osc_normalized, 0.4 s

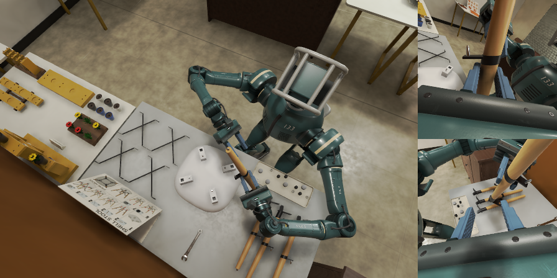R 372 23 1112, -3 88 -48, 97 14 21, 50. L 416 118 1101, -28 -95 -14, -93 23 27, 27. Base. Camera 631 250 2003, -19 -36 -91, -81 58 -6

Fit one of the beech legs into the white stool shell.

[0.047, 0.277, 0.158, 0.211, 0.183, -0.214, 0.09, -0.192, 0.016, 0.306, -0.397, -0.267, -0.351, 1.00, 0.000, 0.000, 0.000]
